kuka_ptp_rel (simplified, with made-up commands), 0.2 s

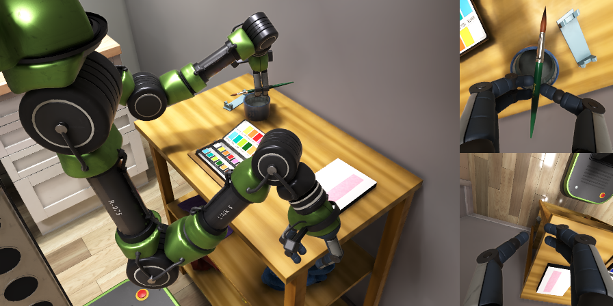R joints 36 2 140 -21 -105 -159, 344 -461 101, 1 0 -100, -34 94 0, 25, tips 0 -21 145, 12 21 147, -12 20 147. L joints -20 39 77 -38 -102 -114, 675 71 78, 1 -4 -100, 53 85 -3, 7, tips 0 12 129, 12 -11 131, -12 -12 130. Torso joints 563. Base. Camera -32 -770 771, 43 63 -65, 79 -61 -6

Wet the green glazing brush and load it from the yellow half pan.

L: PTP_REL {A1 0.87, A2 -2.00, A3 4.85, A4 4.76, A5 3.79, A6 1.67}
L: GRIP(0.0)
